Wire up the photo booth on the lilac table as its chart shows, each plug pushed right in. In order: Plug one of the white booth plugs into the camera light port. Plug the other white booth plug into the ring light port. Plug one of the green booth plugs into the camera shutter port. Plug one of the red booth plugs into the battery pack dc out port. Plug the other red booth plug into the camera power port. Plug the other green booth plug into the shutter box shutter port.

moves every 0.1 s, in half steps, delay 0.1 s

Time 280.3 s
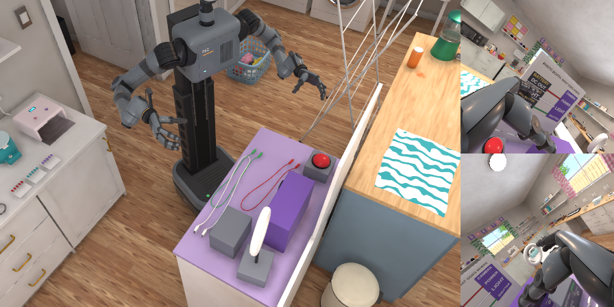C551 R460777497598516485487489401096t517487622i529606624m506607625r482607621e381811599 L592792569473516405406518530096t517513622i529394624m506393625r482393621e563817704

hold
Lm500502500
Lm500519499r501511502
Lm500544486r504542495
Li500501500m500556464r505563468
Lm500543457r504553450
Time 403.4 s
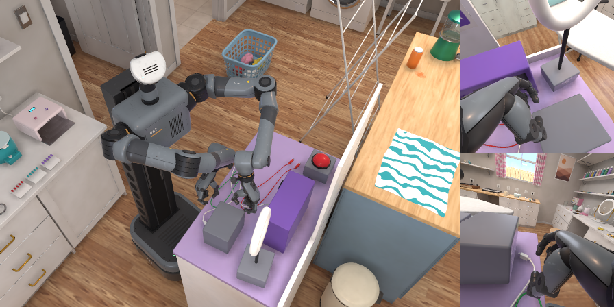C551 R485876480518588457423485438020t517521608i526572609m506544575r487540567e468781461 L518848458453587486417461540015t517476607i526432609m506456575r487460567e544778559

R504514475493506501500
hold
hold
R499500501500500500500
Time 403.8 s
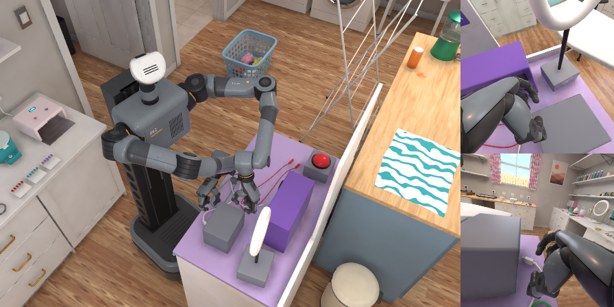C551 R485879475515586452421481442020t517521608i526572609m506544575r487540567e468784462 L518848458453587486417461540015t517476607i526432609m506456575r487460567e544778559

L500502497499500499500
R500500500 L500508483489494497500
L499512470477490497500
L500512465473486498500
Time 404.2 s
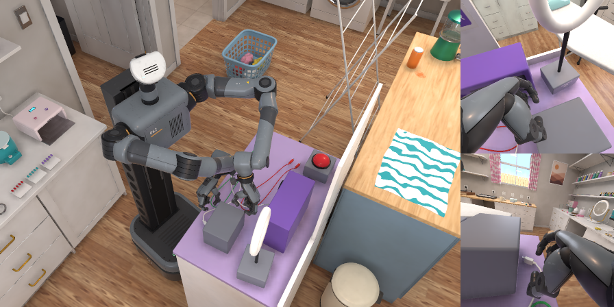C551 R485879475515586452421481442020t517521608i526572609m506544575r487540567e468784462 L518849455454587480415465539015t517476607i526432609m506456575r487460567e544778558

L498510466470484501500
L495504472470482506500
L495496477473480509500
L497494489484486507500
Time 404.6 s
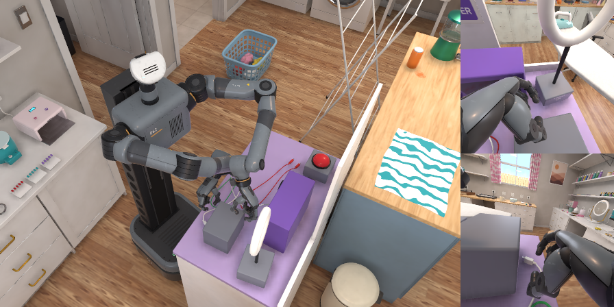C551 R485879475515586452421481442020t517521608i526572609m506544575r487540567e468784462 L518850447456579456411470535015t517476607i526432609m506456575r487460567e544782558

L497498497
hold
hold
hold
Rt505517502i499493502
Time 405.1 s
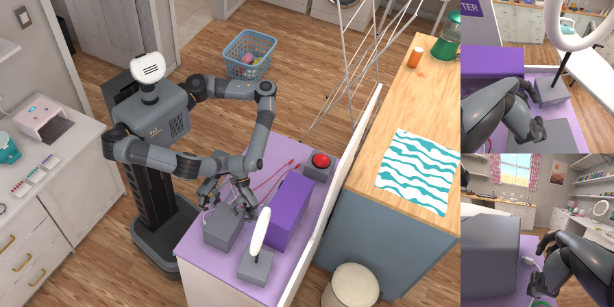C551 R485879475515586452421481442020t517521608i526572609m506544575r487540567e468784462 L518850446457576451410470533015t517476607i526432609m506456575r487460567e544783559

Rt504522501i499494503
Rt504523499
Rt504524495i500500503
Rt503516497i500503504
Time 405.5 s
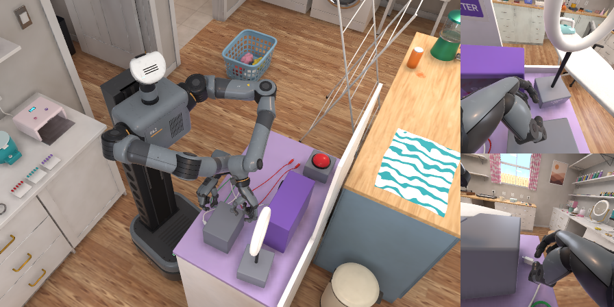C551 R485879475515586452421481442000t522543609i526566612m506544575r487540567e468784462 L518850446457576451410470533015t517476607i526432609m506456575r487460567e544783559

Rt502510499
Rt500503503i500504503
Rt499500505i500504503
Rt499499506i500504503
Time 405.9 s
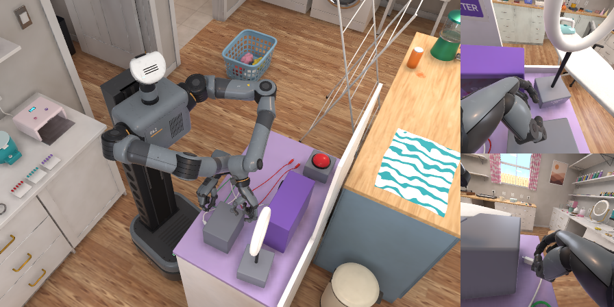C551 R485879475515586452421481442000t524556608i526570616m506544575r487540567e468784462 L518850446457576451410470533015t517476607i526432609m506456575r487460567e544783559

Rt499498505i500504503
Rt499498504i500504502
Rt500498503i501504502
R499502499t500498503i500504502
R492510488i500504502
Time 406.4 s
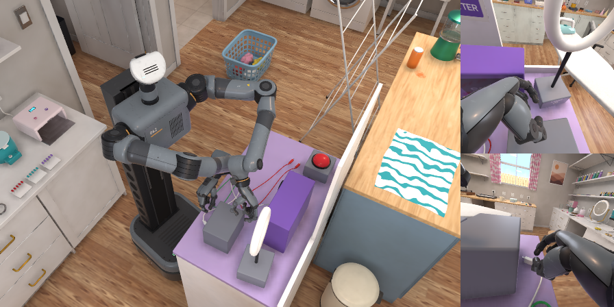C551 R485879475515586452421481442000t523553615i526577621m506544575r487540567e468784462 L518850446457576451410470533015t517476607i526432609m506456575r487460567e544783559

R485518476t499498503i500504502
R480522470t499496504i500504502
R481524471501500501500t499496503i500504502
R485526476i501505502
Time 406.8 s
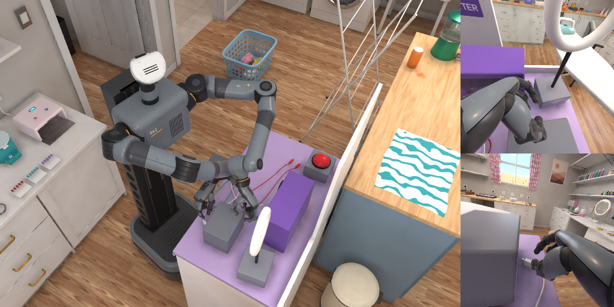C551 R482883470515586452421481441000t522549620i527582623m506544575r487540567e467785459 L518850446457576451410470533015t517476607i526432609m506456575r487460567e544783559

R491526484i500504501
R496516493
Ri500501500
hold
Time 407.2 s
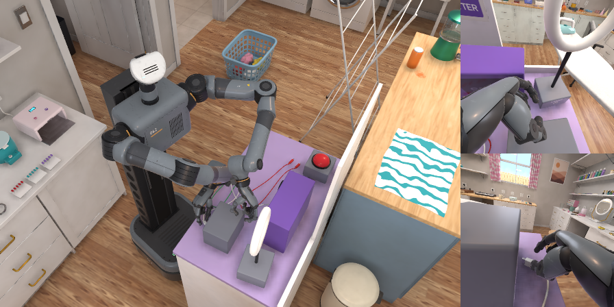C551 R480887467515587452421481441001t522548620i527587625m506544575r487540567e467788457 L518850446457576451410470533015t517476607i526432609m506456575r487460567e544783559

hold
R499502499
R502506496
R502508496
R500508497
R500510500
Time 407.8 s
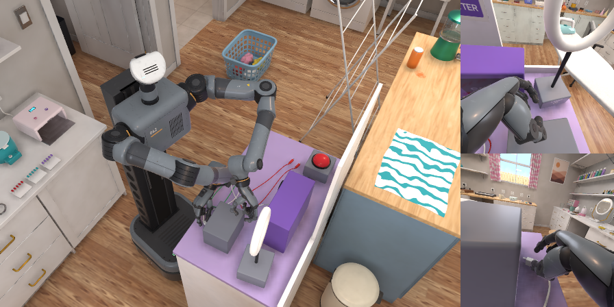C551 R481888466515587452421481442002t521548620i527587625m506544575r487540567e466788457 L518850446457576451410470533015t517476607i526432609m506456575r487460567e544783559

R500512500
R500512500
R500510500499500499500
R499510501
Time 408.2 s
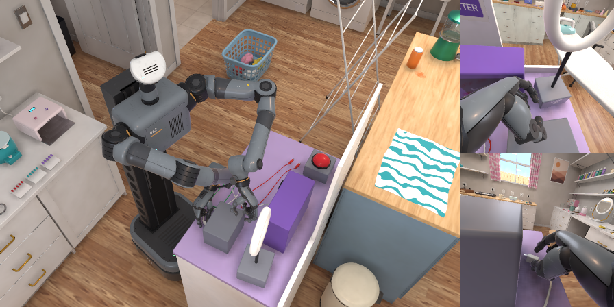C551 R481891466515586452421481442002t521548620i527587625m506544575r487540567e467790458 L518850446457576451410470533015t517476607i526432609m506456575r487460567e544783559

R500500500
R499498499t498498501
Rt498497501
Rt499499501
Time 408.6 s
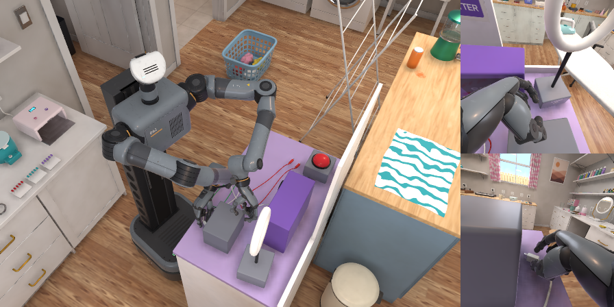C551 R481891466515586451421481442001t522548620i527587625m506544575r487540567e467791458 L518850446457576451410470533015t517476607i526432609m506456575r487460567e544783559

Rt499498501
R500500500
Ri499494500
Rt500498500i499487501
Rt500499499i499492502
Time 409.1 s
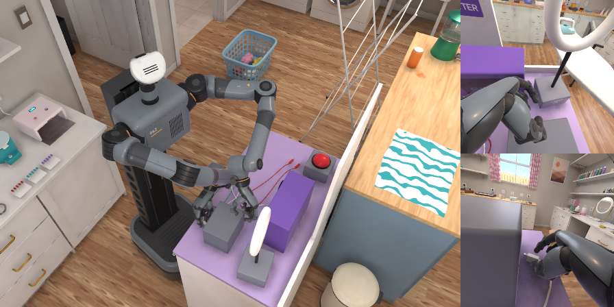C551 R481891466515586451421481442000t521548621i527584625m506544575r487540567e467791458 L518850446457576451410470533015t517476607i526432609m506456575r487460567e544783559

Rt500500499i499492502
Rt500501498i499490500
Rt500501500i499487499
Rt500500501i499486498
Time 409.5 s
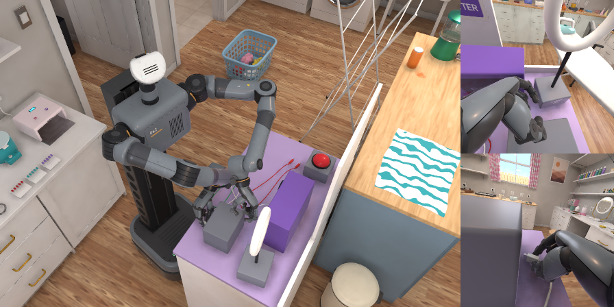C551 R481891466515586452421481442000t522548619i526574627m506544575r487540567e467791458 L518850446457576451410470533015t517476607i526432609m506456575r487460567e544783559

Rt501501502i499487498
Ri499487498
R500502500t501504501
Rt501505499
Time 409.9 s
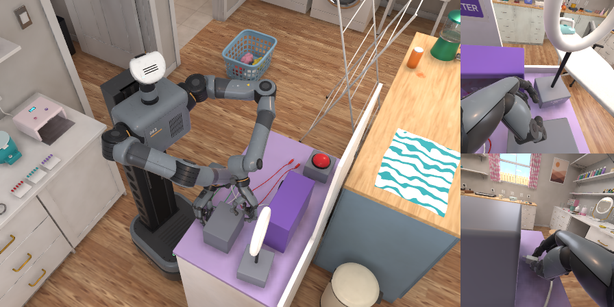C551 R480891466515586451421481442000t522546622i525568627m506544575r487540567e467790458 L518849446457576451410470533015t517476607i526432609m506456575r487460567e544783559

Rt501506498i499488497
Rt501507496
Rt503502498
Rt507511491
Rt510515487
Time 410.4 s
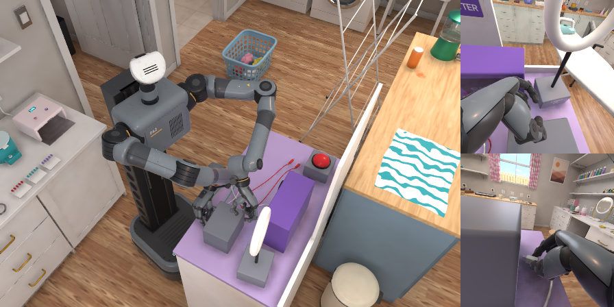C551 R481891466515586451421481442000t522546622i525568627m506544575r487540567e467790458 L518850446457576451410470533015t517476607i526432609m506456575r487460567e544783559

Rt510519484
Rt506522483
Rt501522486
Rt493515496
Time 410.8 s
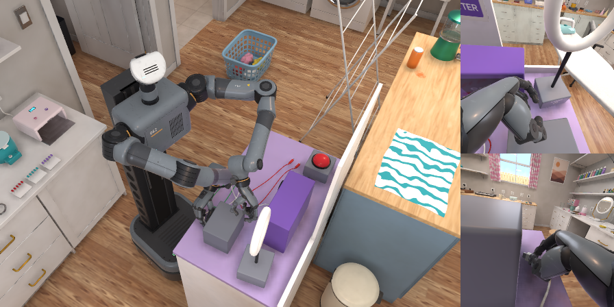C551 R481891466515586452421481442000t533554613i526571627m506544575r487540567e467791458 L518850446457576451410470533015t517476607i526432609m506456575r487460567e544783559

hold
hold
Rt493492505
Rt493486506
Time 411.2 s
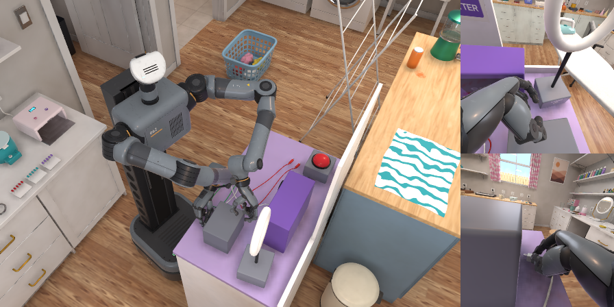C551 R481891466515586451421481442000t529558615i526575628m506544575r487540567e467790458 L518849446457576451410470533015t517476607i526432609m506456575r487460567e544783559

Rt492482507
Rt493484506
Rt495492503
Rt499506499
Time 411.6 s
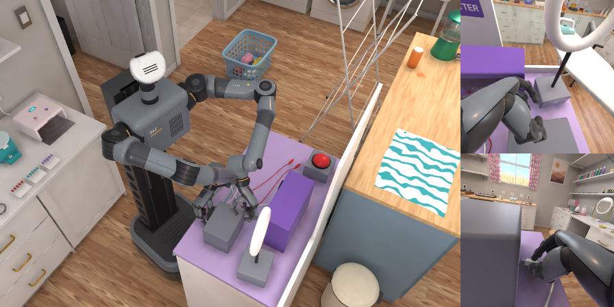C551 R481890466515586451421481442000t522538623i525562625m506544575r487540567e467790458 L518849446457576451410470533015t517476607i526432609m506456575r487460567e544783559

hold
Rt503504500
Rt507521491
Rt508521491
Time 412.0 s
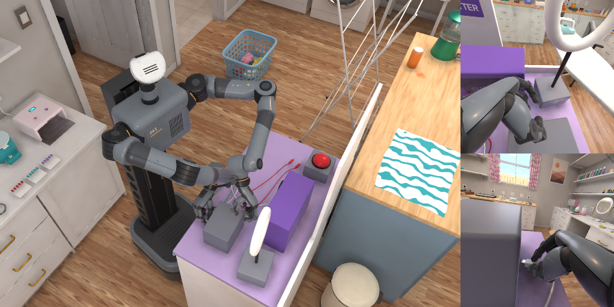C551 R481890466515586451421481442000t522538624i525561625m506544575r487540567e467790458 L518849446457576451410470533015t517476607i526432609m506456575r487460567e544783559

Rt508519491
Rt504511495i499489497
Rt499505498
Rt493502499i499487497
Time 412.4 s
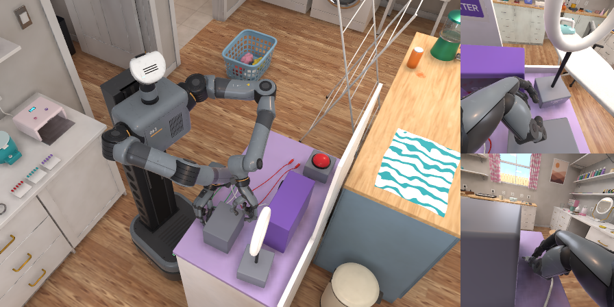C551 R481890467515586451421481442000t530550619i525569627m506544575r487540567e467790459 L518849446457576451410470533015t517476607i526432609m506456575r487460567e544783559

hold
hold
hold
hold
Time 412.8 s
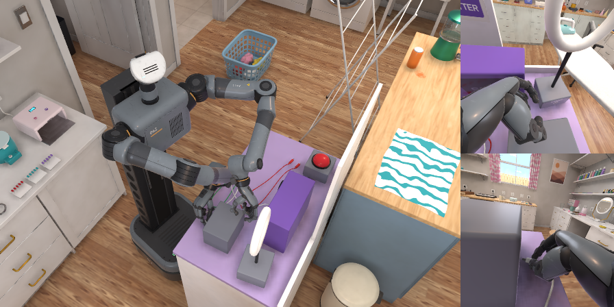C551 R481890466515586451421481442000t526547620i525567627m506544575r487540567e467790459 L518849446457576451410470533015t517476607i526432609m506456575r487460567e544783559

R494510497
R493510496
R492510494
R490510493
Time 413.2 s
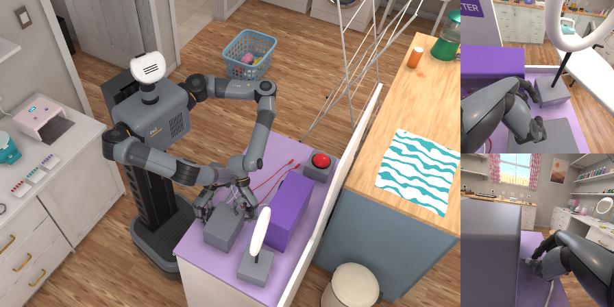C551 R481890466515586451421481442000t526546620i525566626m506544575r487540567e467790458 L518849446457576451410470533015t517476607i526432609m506456575r487460567e544783559

R489512494
R489512494
R490512493t499506498
Rt498506498
